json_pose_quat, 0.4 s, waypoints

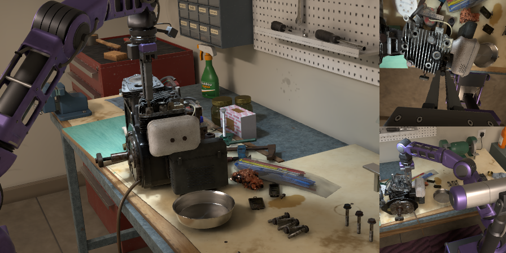R 504 360 265, -2 0 -100, 0 -100 0, 12. Camera 34 -1009 663, 37 87 -32, 91 -41 -7
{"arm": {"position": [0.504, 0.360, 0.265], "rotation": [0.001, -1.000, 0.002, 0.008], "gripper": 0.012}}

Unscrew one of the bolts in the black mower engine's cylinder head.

{"arm": {"rotation": [0.000, -0.997, 0.071, 0.007], "gripper": 0.027}}
